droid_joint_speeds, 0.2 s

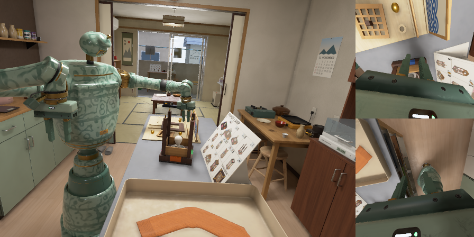R joints 119 75 -97 105 -127 129 43, 419 -418 1120, 0 0 -100, -86 -51 0, 40. L joints 81 58 -70 97 -141 117 91, 510 348 1011, 9 3 -100, 99 5 9, 23. Torso joints 344. Base. Camera 1032 -777 1405, -44 85 -30, 87 48 7

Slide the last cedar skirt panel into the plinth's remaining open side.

[0.00, 0.00, 0.00, 0.00, 0.00, 0.00, 0.00, 0.63, -0.63, 0.45, 0.33, 0.00, 0.08, -0.52, 0.86, 0.79, 0.000, 0.000, 0.000, 0.00]
